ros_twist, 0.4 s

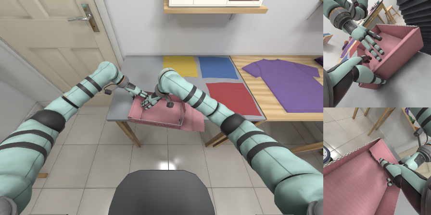R 494 20 805, 7 -26 -96, 15 96 -25, 26, tips 46 87 62, 23 122 80, 4 129 85. L 552 139 786, 0 0 -100, 12 99 0, 76, tips 17 -29 107, 20 -115 87, 3 -120 94. Base. Head 0 45. Camera 182 1 1280, 54 0 -84, 0 -100 0

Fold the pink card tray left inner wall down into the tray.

right_twist: {linear: {x: -0.003, y: 0.002, z: -0.003}, angular: {x: 0.00, y: 0.00, z: 0.00}}
right_gripper: {position: 0.024}
right_thumb: {thumb_x: 0.000, thumb_y: 0.000, thumb_z: 0.000}
right_index: {index_x: 0.000, index_y: 0.000, index_z: 0.000}
right_middle: {middle_x: 0.000, middle_y: -0.001, middle_z: 0.002}
left_twist: {linear: {x: 0.000, y: 0.000, z: 0.000}, angular: {x: 0.00, y: 0.00, z: 0.00}}
left_gripper: {position: 0.044}
left_thumb: {thumb_x: -0.010, thumb_y: -0.027, thumb_z: -0.004}
left_index: {index_x: -0.006, index_y: 0.026, index_z: 0.022}
left_middle: {middle_x: 0.000, middle_y: 0.087, middle_z: 0.030}
cmd_vel: {linear: {x: 0.000, y: 0.000}, angular: {z: 0.000}}
head: {pan: 0.00, tilt: 0.00}
